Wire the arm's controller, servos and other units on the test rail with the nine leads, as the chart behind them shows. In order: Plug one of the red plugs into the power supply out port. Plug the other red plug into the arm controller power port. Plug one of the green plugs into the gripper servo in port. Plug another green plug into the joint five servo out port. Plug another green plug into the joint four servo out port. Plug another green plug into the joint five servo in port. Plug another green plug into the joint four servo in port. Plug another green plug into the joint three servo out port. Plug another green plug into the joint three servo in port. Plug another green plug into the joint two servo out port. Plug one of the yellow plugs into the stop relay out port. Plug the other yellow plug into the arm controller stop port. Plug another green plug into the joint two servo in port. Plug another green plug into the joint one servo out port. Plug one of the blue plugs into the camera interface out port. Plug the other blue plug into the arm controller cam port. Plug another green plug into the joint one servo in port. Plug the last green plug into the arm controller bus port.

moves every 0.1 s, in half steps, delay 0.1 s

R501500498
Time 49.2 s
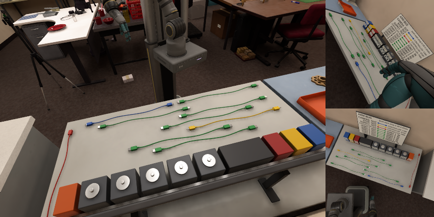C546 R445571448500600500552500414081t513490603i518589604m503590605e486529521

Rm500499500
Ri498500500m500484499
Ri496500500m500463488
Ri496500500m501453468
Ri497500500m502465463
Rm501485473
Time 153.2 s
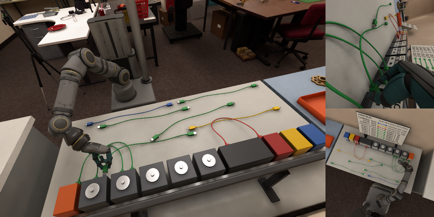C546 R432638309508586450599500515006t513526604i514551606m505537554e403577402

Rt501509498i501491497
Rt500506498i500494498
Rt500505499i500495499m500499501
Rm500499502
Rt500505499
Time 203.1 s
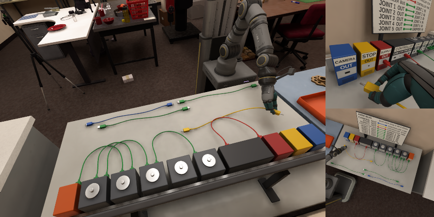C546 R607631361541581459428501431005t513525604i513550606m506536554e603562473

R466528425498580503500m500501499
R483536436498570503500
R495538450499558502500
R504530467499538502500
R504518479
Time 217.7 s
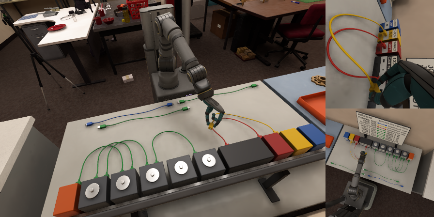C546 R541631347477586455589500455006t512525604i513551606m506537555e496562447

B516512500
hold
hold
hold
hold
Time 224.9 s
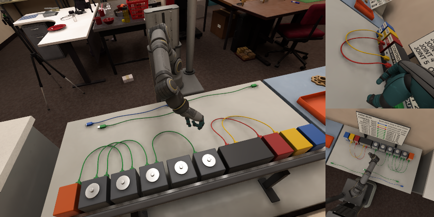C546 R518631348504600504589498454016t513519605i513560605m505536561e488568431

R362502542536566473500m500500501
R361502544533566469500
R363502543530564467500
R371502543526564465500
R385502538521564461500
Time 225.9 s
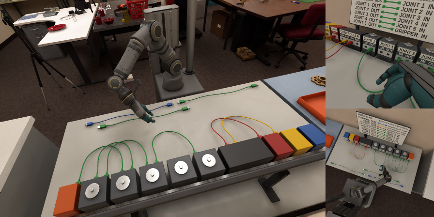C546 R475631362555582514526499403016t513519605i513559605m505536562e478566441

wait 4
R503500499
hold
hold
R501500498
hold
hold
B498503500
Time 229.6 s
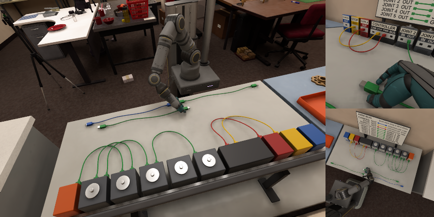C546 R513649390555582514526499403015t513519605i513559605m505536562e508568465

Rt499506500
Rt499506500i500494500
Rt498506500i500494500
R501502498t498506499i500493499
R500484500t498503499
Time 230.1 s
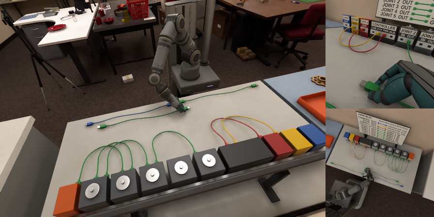C546 R513649390555582514526499403006t514526605i513554606m505536562e508568465

R502460497t499506498i501493498
R504430486t501510497i502490497m500500498
R507412469500502500500t501508498i501492498m500500497
R511416444500508500500t501507498i501494498
R516432421500518500500m500500497
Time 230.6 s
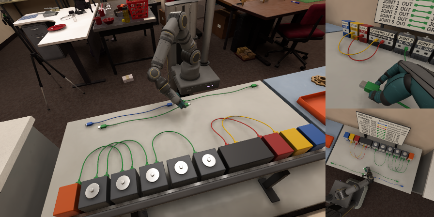C546 R514638387555582514525499403005t513527605i513552606m505536560e511566466

R519456408500540500500
R520476407501560498500i501493498m500500497
R520488409499574497500t501508498i501492498
R519494411498580499500t501509497i501491497m500500498
R519498411499582502500t501510497i501489497m500500498
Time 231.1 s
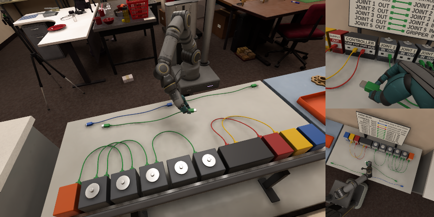C546 R518631368557582495491500400005t513527605i513552606m505537557e516566465

R521500412499582502500t502511497m500500498
R521500416499578502500t502512496i502488496m500500498
R519500420497574501500m500501498
R519502423497570501500e582516450
R520508425497566501500t501512497e599526441
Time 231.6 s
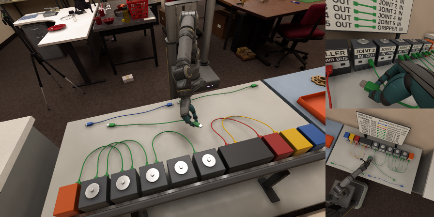C546 R521631350546582467439502420005t514527604i513551606m505537554e525565461

R520512425497566501500e615542435
R520520425496572502500e631566428
R519528427498576503500e631590423
R519530439497568505500
R515530453497556505500
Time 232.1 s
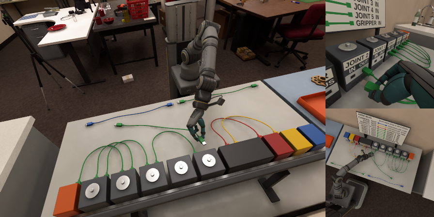C546 R525635334525582448409502459005t514527605i513551606m505538553e548575447

R512524470498536503500
R505514480
R502506489
Rt500509497i501491497
Rt500506498i501494498
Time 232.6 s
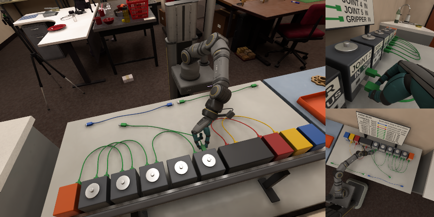C546 R526639328512582444402500479005t514527605i513551606m505538553e557588438

Rm500500501
Rm500500502
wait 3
R497498501
hold
hold
R498498496503498502500
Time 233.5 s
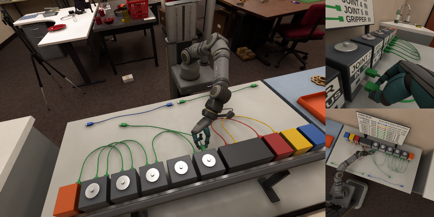C546 R526639328512582444402500479006t514527605i513552606m505538555e557588438

R500498493505498503500
R500498488505498503500
R502500489
R502500489
R501500491
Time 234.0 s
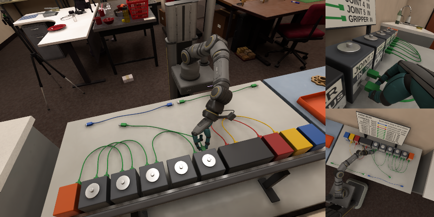C546 R526639326512583446403499478006t514527605i513552606m505538555e556589437

R501498491
R501498491
hold
hold
Rt502507498m500499501
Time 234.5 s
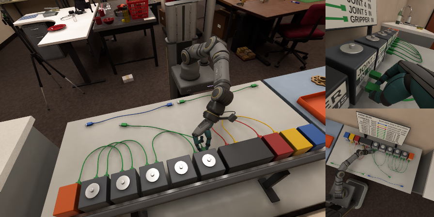C546 R527639325511583446403499478006t513527605i513552606m505538555e556591435

Rt503508498i501492498
Rt503509498i501491498m500500499
Rt503510497i502490497
Rt503518494i503481493
Rt505529486i506471485
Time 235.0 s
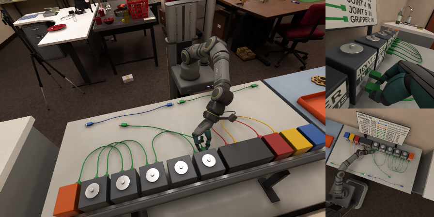C546 R527639325512583446403499478005t513527604i513552606m505537555e556591435

R502500497t506535481i508466480
R504502493500504500500m500500499
R506502490500506500500i508466480
R507502488501508498500m500501499
R507500485499508497500i508466479
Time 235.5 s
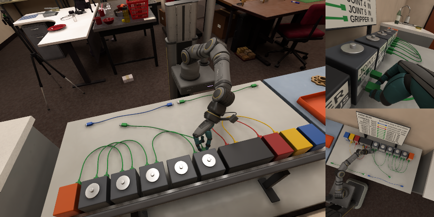C546 R527639324510584446402499479003t513529604i513551605m505537554e556592435

R508500486499508497500
R509500485498508499500
R511502481
R511502478
R511504478
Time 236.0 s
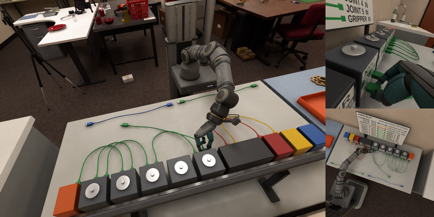C546 R528639323508583445401500485003t511529604i513552606m505538553e555596432

R509502482
Rt506533482i508465479
hold
hold
hold
R502500497t507526488i506472486
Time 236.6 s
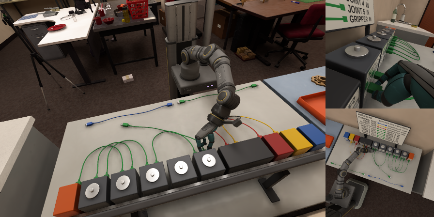C546 R528639321508584446401500486003t508530603i513552606m505538553e554598431

R495494504500498500500t502509497i502490497
R490480520506492501500t500499500i500501500
R484464534514484504500t500499500
R475456555528466508500t500499500i500501500
R470460568541452513500t500499500i500502500
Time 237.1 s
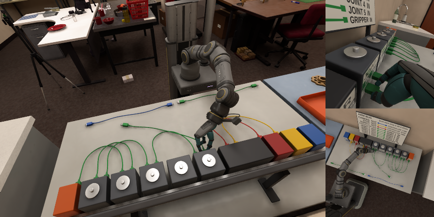C546 R527636323509585448402500482006t509527604i513554606m505538553e554593433

R467472573551440520500t501493500i500506499m500500503
R466482575555436525500t503493501i500505500m500499505
R465490577554434531500i500503500m500499503
R465494577551434536500t502497500m500499506
R464498579546434540500
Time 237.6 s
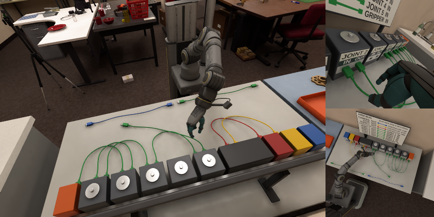C546 R521631338510597480414498449014t511522604i513559605m505537556e547579442

R465498580542436542500t501499500m500500504
R467500581539436547500
R469502582534436551500m500500501
R470502580528436554500
R474504573521438553500
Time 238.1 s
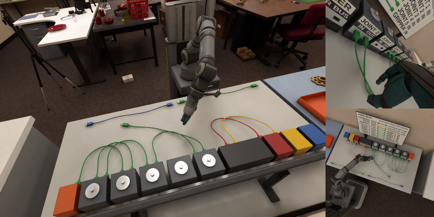C546 R512631357477597511452498412016t512520604i513559606m505537562e544570453

R480502551515456537500
R492502525509476520500
hold
hold
R498500499
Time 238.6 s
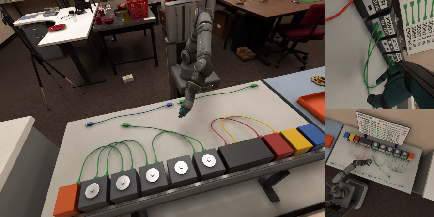C546 R508631367451587509480499402016t513520604i513559606m505536562e543564463

hold
B499497500
B497489500
B495477500
B492465500
B489454500
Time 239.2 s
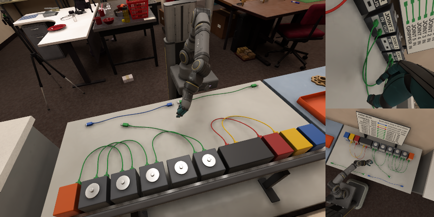C546 R503631367451587510480500402016t513520604i513559606m505536562e538564463

B487445501
B486439501
B485436501
B485435500
B485437500
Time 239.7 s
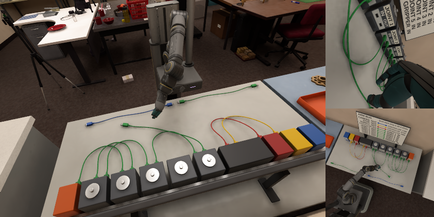C546 R474631368451587510480500402016t513520604i513559606m505536562e509564463

B486442500
B488449501
B491457501
B493468500
B495481500
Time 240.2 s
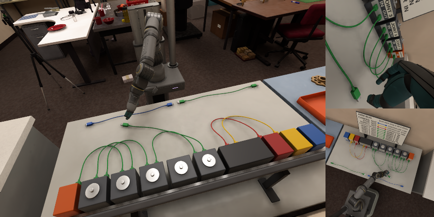C546 R444631369451587509480500402016t513520604i513559606m505536562e479564464

hold
hold
hold
hold
R498526499
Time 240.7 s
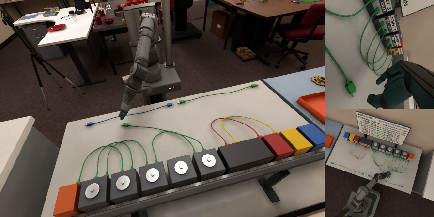C546 R440631369451587509480500402016t513520604i513559606m505536562e475564464

R498552499500502500500
R498576496
R498582496500502500500
R498574496
R498560499
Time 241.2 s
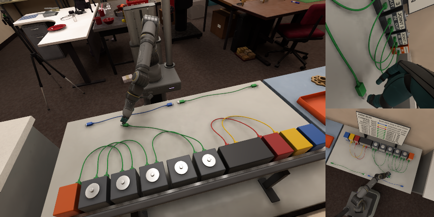C546 R439641368451587510479500402016t513520604i513559606m505536562e477567460

R498536499
hold
R498504499
hold
hold
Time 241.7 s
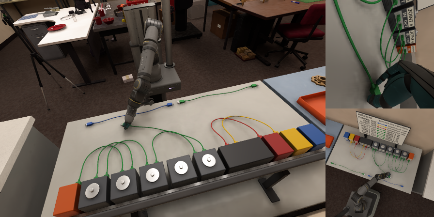C546 R439649368451587510479500402015t513520604i513559606m505536562e480569456

R500502500t500505500i500494500
R500504500
Rt500505500i500494500
Rt500504500i500493500
Rt501505500i501492499
R497500501i501491499
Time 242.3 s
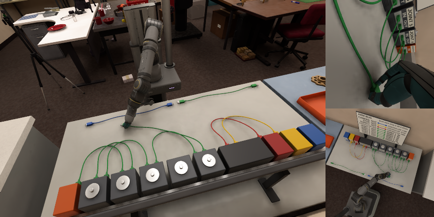C546 R439649368451587510479499402008t512525605i512555606m505536562e480569456

R499484502500494500500t500501500i501494499
R499462502500484500500t501505498i502491497m500500499
R506440501500462500500t501511496i502489496m500500497
R511430502503440499500t501509498i501493498
R524432499503426499500t501507498i501495498m500500497
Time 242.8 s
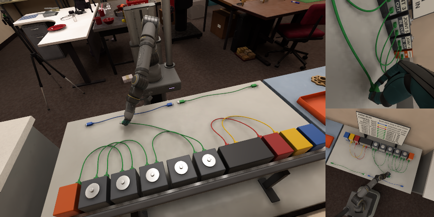C546 R440643368450587504492500400005t513525604i513550606m505537560e477567460

R535436496500422500500i501494498m500500497
R549446493497422501500t501508498i501492498
R558460489497422501500t501510497i501490497m500500497
R564474488499422502500i501489497
R565486486500422500500t501512497i502488496m500500498
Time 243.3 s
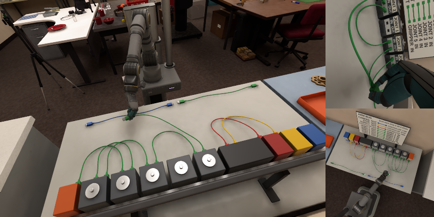C546 R449632366455586477546500411005t513526604i513551606m505537556e465561471

R550492488498442499500m500500498
hold
Rm500501498
R504500498499496497500t501508498i501491497
Rt500505498i500494498m500501500
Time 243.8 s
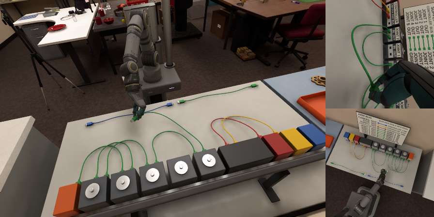C546 R457631364464586464571500429005t513526605i514551606m505537553e462562471

Rt501506498m500500502
hold
Rm500499502
hold
B505502500
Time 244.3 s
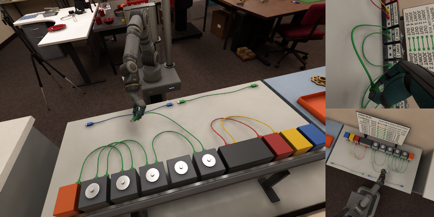C546 R457631364465586464571499430006t513526604i513551606m506537555e461562471

B518506500
B533510500
R501504494502500501500 B545514500
B552517500
R500498500 B553517500
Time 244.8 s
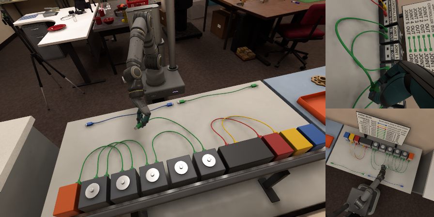C546 R464631351465586464571499430006t513526604i513551606m506537555e467562460

B548515500
B537512500
R499498502 B523508500
hold
hold
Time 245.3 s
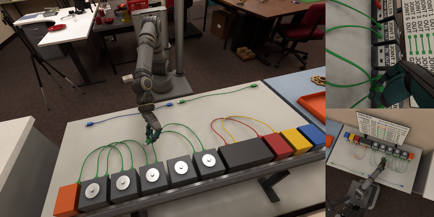C546 R475631333464586464571500430006t513526604i513551606m506537555e479562440

hold
hold
hold
R518500494500476500500
R537498490500450500500
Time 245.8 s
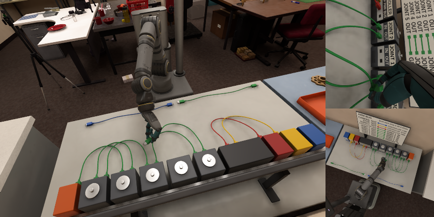C546 R474631334465586464571500430006t513526604i513551606m506537555e479562440

R553500486500430500500
R558502482500426500500t500507498
R557508476498424499500t500508498i501492498
R554516470498424499500t500509498i501491498m500500499
R545526464498424499500t501510497i502490497m500501498
